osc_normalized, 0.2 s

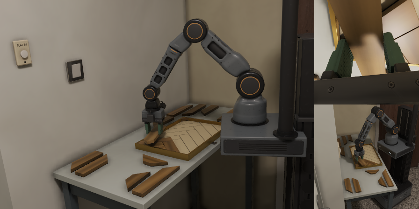R 491 -18 74, 1 0 -100, -100 9 -1, 48. Base. Camera 145 1382 602, 22 -94 -27, -98 -21 -7

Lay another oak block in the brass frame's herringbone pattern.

[-0.265, 0.091, -0.001, 0.011, 0.006, 0.229, 0.18, 0.000, 0.000, 0.000]
